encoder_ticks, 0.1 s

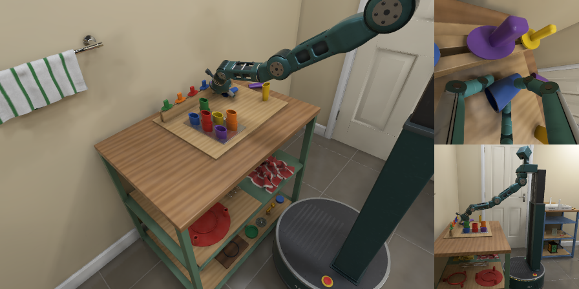R joints -7 47 34 -20 -43 135, 709 -55 40, 24 -70 -68, -73 -59 35, 46, tips 0 -35 152, 20 12 149, -30 18 152. Torso joints 648. Base. Camera -109 806 679, 56 -52 -65, -71 -70 -6
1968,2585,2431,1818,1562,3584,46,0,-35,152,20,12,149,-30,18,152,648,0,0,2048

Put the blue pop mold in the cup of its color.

1971,2566,2505,1843,1515,3559,31,0,-27,150,21,12,150,-20,11,149,648,0,0,2048
